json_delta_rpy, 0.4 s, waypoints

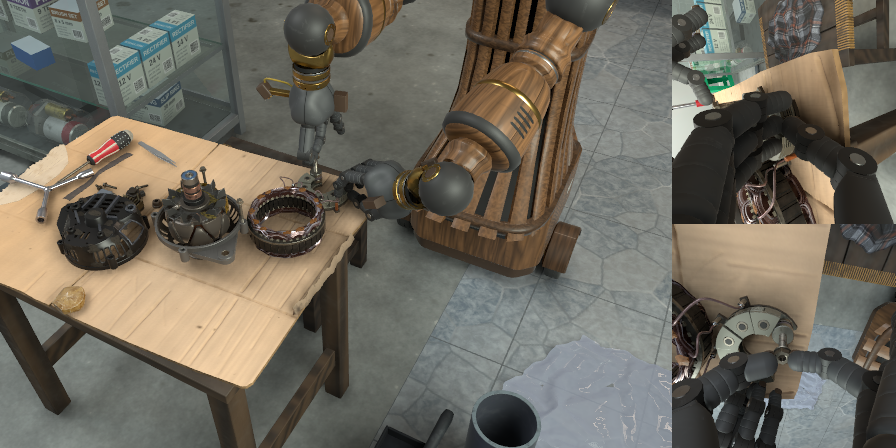R 492 -196 559, 1 0 -100, -97 -24 0, 7, tips 0 -14 128, 23 88 141, 0 10 130, -23 88 140. L 513 -111 526, -30 -79 -54, 20 50 -84, 0, tips 0 7 144, 23 -4 145, 0 -7 147, -23 -7 147. Camera 1271 288 1242, -64 -37 -68, -48 88 -2

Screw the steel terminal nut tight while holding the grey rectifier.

{"right": {"position": {"x": 1.4, "y": 0.3, "z": -1.2}, "rotation": {"roll": 0.0, "pitch": 0.1, "yaw": 1.0}, "grip": 0.13, "thumb": {"thumb_x": 0.0, "thumb_y": -5.6, "thumb_z": -0.1}, "index": {"index_x": 0.0, "index_y": -0.4, "index_z": 0.2}, "middle": {"middle_x": 0.0, "middle_y": 4.8, "middle_z": -0.2}, "ring": {"ring_x": 0.0, "ring_y": 2.4, "ring_z": -0.9}}, "left": {"position": {"x": -0.1, "y": 0.7, "z": -0.6}, "rotation": {"roll": 0.6, "pitch": 0.7, "yaw": 0.1}, "thumb": {"thumb_x": 0.0, "thumb_y": -1.8, "thumb_z": -0.6}, "index": {"index_x": 0.0, "index_y": -1.0, "index_z": 1.0}, "middle": {"middle_x": 0.0, "middle_y": 3.3, "middle_z": -1.4}, "ring": {"ring_x": 0.0, "ring_y": 3.4, "ring_z": -0.6}}}
